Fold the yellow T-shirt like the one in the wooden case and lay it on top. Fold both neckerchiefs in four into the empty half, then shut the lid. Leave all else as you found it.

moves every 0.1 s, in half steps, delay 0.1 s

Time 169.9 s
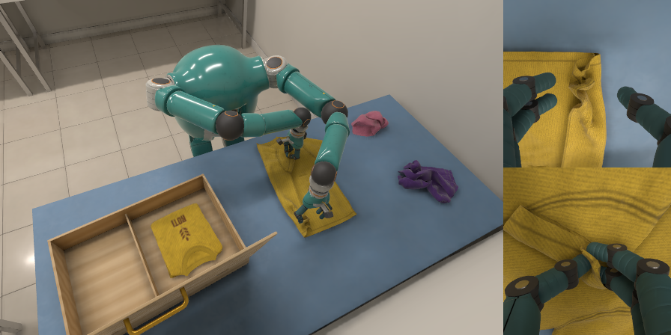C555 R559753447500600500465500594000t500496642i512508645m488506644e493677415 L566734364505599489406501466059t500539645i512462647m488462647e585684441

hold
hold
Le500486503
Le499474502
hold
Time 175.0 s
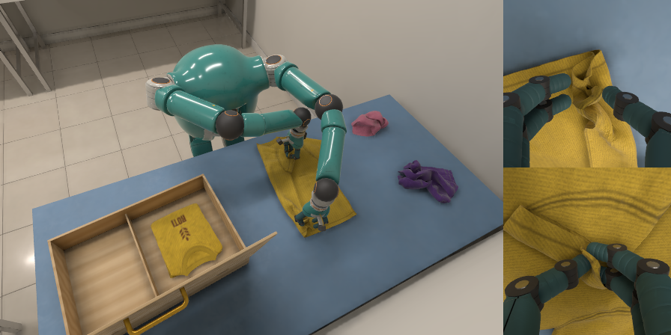C555 R559753447500600500465500594000t500496642i512508645m488506644e493676415 L567747364500600500400500501028t500522645i512477646m488478646e577673436

L497498505500536500500t500501500m500501500
L495498504500536500500
L495498504500536500500i500499500
L495498504500536500500t500497500i500502500m500502500
L495498504500534500500t500498500m500501500
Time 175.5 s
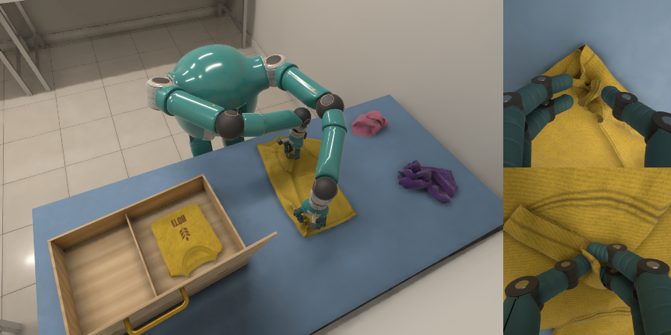C555 R559753447500600500465500594000t500496642i512508645m488506644e493676415 L566747365500600500406500535027t500523645i512478646m488479646e578673437

L498498503500534500500t500496499i500503500m500503499
L498498503500536500500t500500501m500501500
L495498504498536499500t500498500m500502500
L495498504498532499500t500501501i500499501m500499501
L499498502500520500500i500500501m500500501
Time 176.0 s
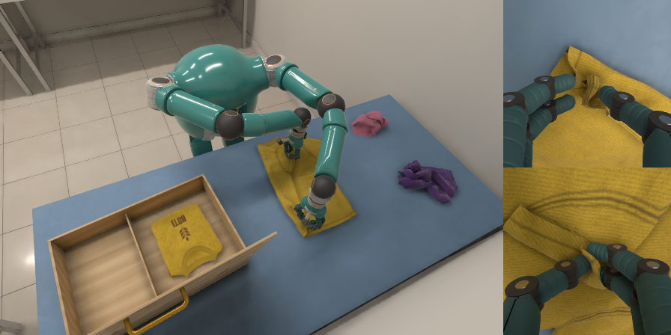C555 R559753447500600500465500594000t500496642i512508645m488506644e493676415 L565746366500600500423500563021t500519645i512481646m488481646e579673438

Lt500501500
hold
hold
L499508502
L499516504
L501522506
